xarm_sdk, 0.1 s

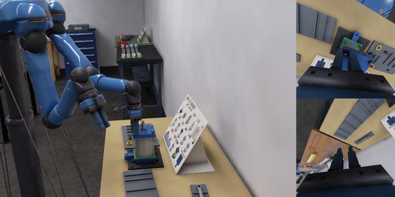R 383 -469 332, 39 -33 -86, 64 77 -1, 19. L 506 -215 184, 0 0 -100, -25 97 0, 19. Base. Camera 504 -1656 843, 5 95 -32, 100 -6 -3
right.set_servo_cartesian([382.5, -469.5, 332.0, -179.6, 31.1, 140.6])
right.set_gripper_position(171)
left.set_servo_cartesian([505.7, -215.0, 183.6, 179.7, 0.0, -165.4])
left.set_gripper_position(173)
base.move(0.0, 0.0, 0.0)

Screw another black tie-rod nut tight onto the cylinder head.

right.set_servo_cartesian([382.6, -469.6, 331.9, -179.6, 31.1, 140.6])
left.set_servo_cartesian([505.9, -215.0, 184.3, 179.7, 0.0, -144.7])
base.move(0.0, 0.2, 0.0)
